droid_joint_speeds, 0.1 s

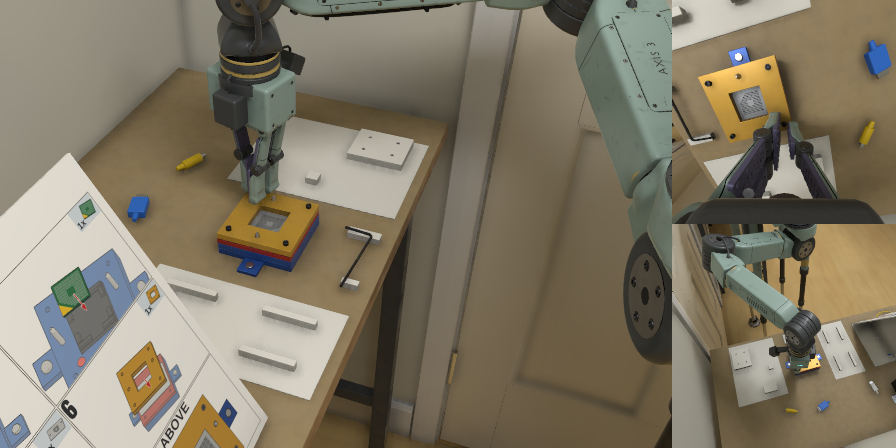R joints 84 110 -87 101 -70 89 136, 649 -255 46, 0 0 -100, 88 -47 0, 9. Torso joints 546. Base. Camera 494 461 594, 6 -76 -64, -99 -10 3

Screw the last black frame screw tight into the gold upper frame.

[0.00, 0.00, 0.00, 0.00, 0.00, 0.00, 0.00, 0.83, 0.000, 0.000, 0.000, 0.00]
